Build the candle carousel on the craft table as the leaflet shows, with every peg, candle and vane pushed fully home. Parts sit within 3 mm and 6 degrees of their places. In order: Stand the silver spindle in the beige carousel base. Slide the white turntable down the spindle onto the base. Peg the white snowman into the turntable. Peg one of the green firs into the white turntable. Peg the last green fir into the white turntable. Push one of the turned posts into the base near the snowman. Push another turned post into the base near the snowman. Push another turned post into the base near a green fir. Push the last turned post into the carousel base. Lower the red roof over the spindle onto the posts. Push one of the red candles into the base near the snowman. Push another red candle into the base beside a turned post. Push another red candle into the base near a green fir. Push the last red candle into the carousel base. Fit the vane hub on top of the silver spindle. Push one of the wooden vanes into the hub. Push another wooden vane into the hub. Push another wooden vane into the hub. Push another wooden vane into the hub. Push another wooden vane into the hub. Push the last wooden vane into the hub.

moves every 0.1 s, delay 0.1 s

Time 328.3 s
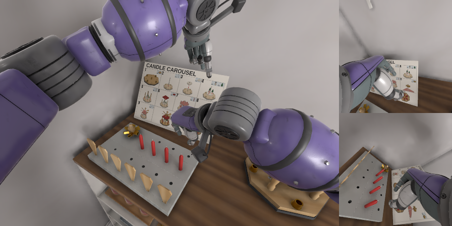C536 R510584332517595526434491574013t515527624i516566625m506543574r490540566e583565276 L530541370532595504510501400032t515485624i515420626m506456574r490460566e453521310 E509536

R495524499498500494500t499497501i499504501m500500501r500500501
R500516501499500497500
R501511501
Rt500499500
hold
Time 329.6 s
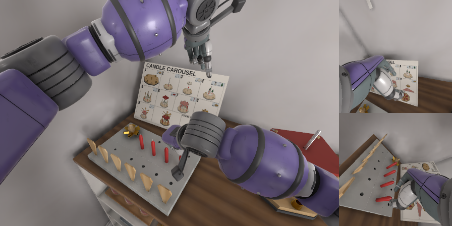C536 R509596332526594523434500575014t515526624i515568625m506544574r490540566e580568276 L530541370532595504510501400032t515485624i515420626m506456574r490460566e453521310 E509536

R503517502
R502514502
R501512501t500503500i500498500
R501507501t500505500i500496500
R501503501i500496500
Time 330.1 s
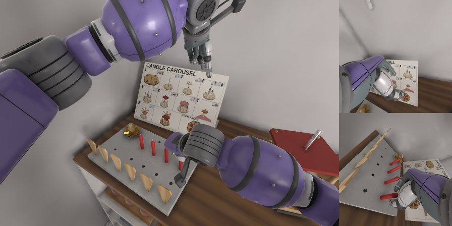C536 R511604333526594523434500575013t515528624i515567625m506544574r490540566e581572273 L530541370532595504510501400032t515485624i515420626m506456574r490460566e453521310 E509536

Rt500504500i500496500
Rt500504500i500496500
Rt500504500i500496500
Rt500504500i501495500
Rt500504500i501495500
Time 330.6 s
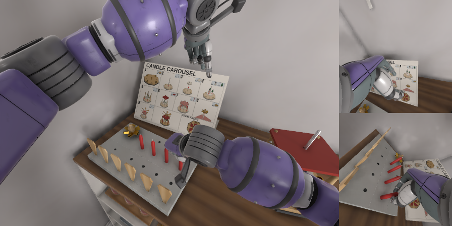C536 R511604333526594523434500575003t515534624i515561626m506543574r490540566e582572273 L530541370532595504510501400032t515485624i515420626m506456574r490460566e453521310 E509536

Rt500502499i500497499
Rt501507498i501494498m500500498r500501498
Rt501511496i501490496m500500497r500500497
R500499500m500500497r500500497
R500492500t501512496i502489496m500500497r500500497
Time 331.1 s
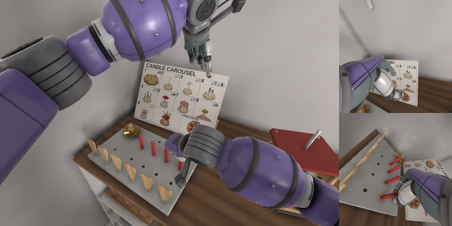C536 R511604333526594523434500575001t515535624i516559625m506544572r490540564e582572273 L530541370532595504510501400032t515485624i515420626m506456574r490460566e453521310 E509536

R500484500m500500497r500500497e501490506
R500478500m500500497r500500497
R501474499499500500500m500500497r500501497
R504464498
R509454496m500500497r500501497
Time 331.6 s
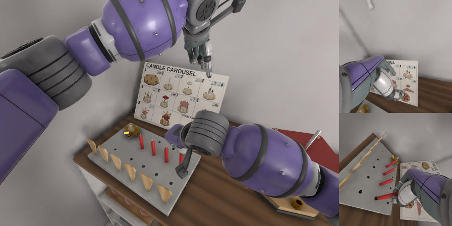C536 R511594332525594522434500575001t515535624i516559625m507544567r490541559e582567275 L530541370532595504510501400032t515485624i515420626m506456574r490460566e453521310 E509536

R515448492
R520445489m500500497r500501498
R525447488499499502500e520471499
R531447487498497504500
R537452484497494505500m500501499r500501499
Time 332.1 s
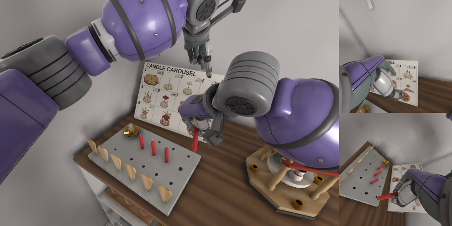C536 R523563327522595522432499573001t515535624i516559625m507544564r490542556e591552276 L530541370533594504510501400032t515485624i515420626m506456574r490460566e453521310 E509536

R542457483497493506500
R547464481497491507500
R551472480497489507500
R556484480498488506500
R558494480499487505500
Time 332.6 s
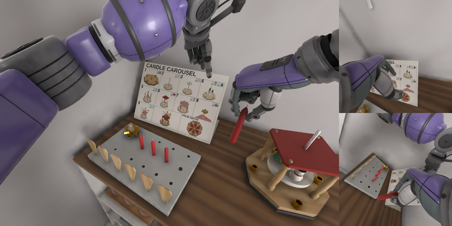C536 R548546316507597522420492560002t515535624i516559625m507545563r490543555e610547258 L530541370533594504510501400032t515485624i515420626m506456574r490460566e453521310 E509536

R559507480501485503500
R556517482502484502500
R554528483502483500500
R550535485503482498500
R544541487504482497500
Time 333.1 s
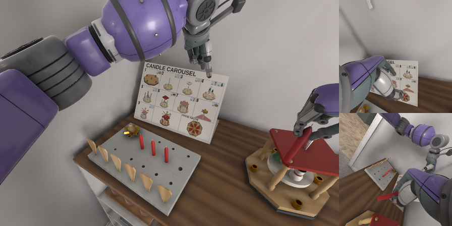C536 R574554307498597526408488536002t515535624i516559625m507545563r490543555e620548234 L530541370533594504510501400032t515485624i515420626m506456574r490460566e453521310 E509536

R541547488504482495500
R534550490504483494500
R528551492504485493500
R519548495503488494500
R511540497502491495500t502511497
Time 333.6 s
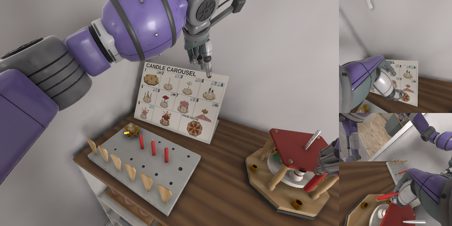C536 R592579301498595532400496506002t515535624i516559625m507545563r490543555e622549217 L530541370533594504510501400032t515485624i515420626m506456574r490460566e453521310 E509536

R506530498501494496500
R502519499501497498500
R500511499
R500507499
R500504500
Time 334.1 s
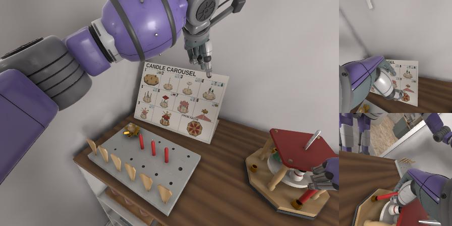C536 R594591300499594534400499498002t515535624i516559625m507545563r490543555e621553216 L530541370532595504510501400032t515485624i515420626m506456574r490460566e453521310 E509536

hold
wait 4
R499500501
R499501501
R500504500
R500505500
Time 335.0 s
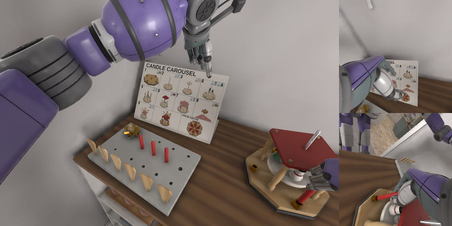C536 R594592301499594534400499498002t515535624i516559625m507545563r490543555e621554216 L530541370532595504510501400032t515485624i515420626m506456574r490460566e453521310 E509536

R500504500
R500503500
R500503500
R500504500
R500505500
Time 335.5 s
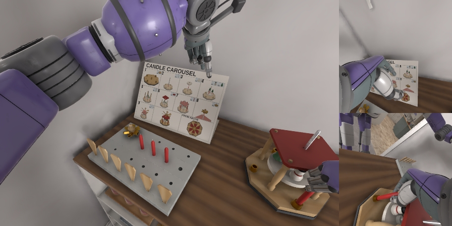C536 R594594301499594534400499498002t515535624i516559625m507545563r490543555e621555216 L530541370532595504510501400032t515485624i515420626m506456574r490460566e453521310 E509536

R500506499
R501506499500500501500
R501505500
R500505500
hold
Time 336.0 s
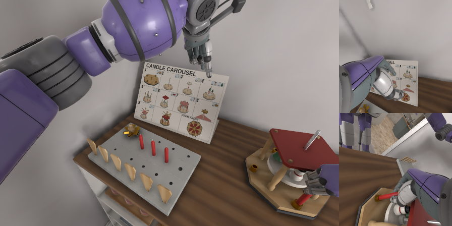C536 R594597300498594534400498498002t515535624i516559625m507545563r490543555e620556216 L530541370532595504510501400032t515485624i515420626m506456574r490460566e453521310 E509536

R500501500
hold
hold
R500501500500499500500t501506498i500495498
Rt500499500i500499500
Ri500501500
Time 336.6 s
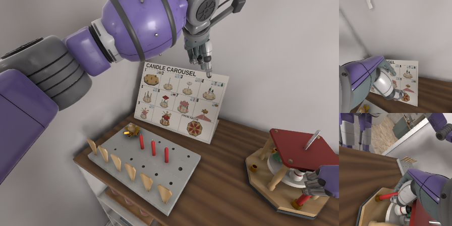C536 R594598300498594534400499498002t515535624i516559625m507545563r490543555e620556216 L530541370532595504510501400032t515485624i515420626m506456574r490460566e453521310 E509536

Rt500498500i500501500
Rt500498500i500502500
Rt500497500i500503500
Rt500493500i499507500m500498503r500498504
Rm500498505r500497506
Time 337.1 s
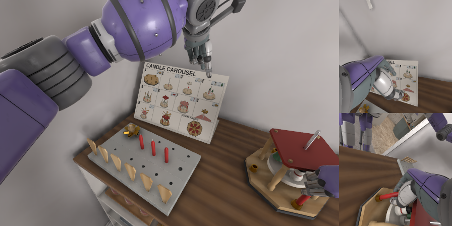C536 R594598300498594534400499497008t515531624i516563625m507545563r490543555e620557216 L530541370532595504510501400032t515485624i515420626m506456574r490460566e453521310 E509536

Rm500499507r500498508
Ri500501500
Rr500500504
R501497496m500500502 L496498501
R501492489m499500502e506481488 L489495502
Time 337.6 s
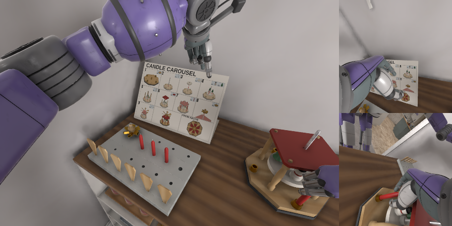C536 R594598300498594534400498497015t515526624i515568625m507543570r490540565e620557216 L530541370532595504510501400032t515485624i515420626m506456574r490460566e453521310 E509536

R499487483500501500500m499500502r500500501e508470482 L478490503
R493482481500502500500m500500502e504479479 L469486504
R479481488500506500500m500500502e501491483 L465484505
R461482500500511500500 L464484506
R451486511500514500500m500501501e503490509 L470487505
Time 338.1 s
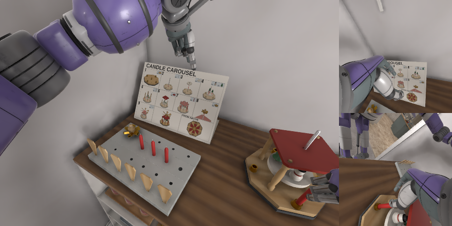C536 R588590294500594534400499504015t515526624i515568625m506543573r490540566e622547208 L516535372533594504510501400032t515485624i515420626m506456574r490460566e444519310 E509536

R453489516500515500500e498512520 L481490504
R457492517500515501500e493532525 L489496502
R453493521500518501500e488542537 L494498501
R446493524500522500500e480545552 L497499501
R441493528500526500500e468546566
